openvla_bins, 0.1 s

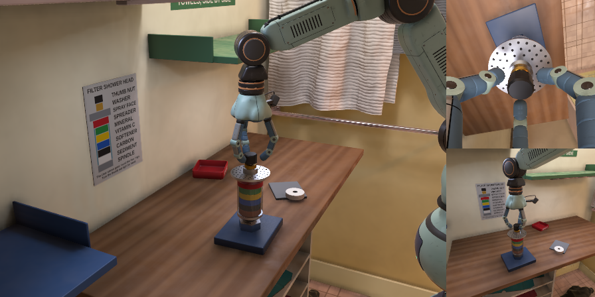R 67 13 1079, 1 94 33, 30 31 -90, 43, tips 0 -29 146, 25 15 147, -26 15 146. Base. Camera 599, -1 -94 -34

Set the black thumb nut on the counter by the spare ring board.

128 128 128 128 168 142 78 128 128 128 128 128 128 128 128 128 128 128 128
